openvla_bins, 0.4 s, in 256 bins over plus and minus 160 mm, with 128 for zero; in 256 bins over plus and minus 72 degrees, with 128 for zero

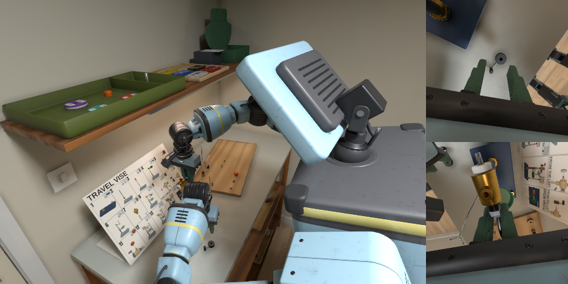R -97 148 904, 7 85 53, -88 -20 44, 13. L -26 324 853, 12 78 61, 97 4 -25, 36. Base. Camera 782, -4 -88 -48

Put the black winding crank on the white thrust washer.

128 128 128 128 128 128 0 139 138 131 115 124 135 82 128 128 128
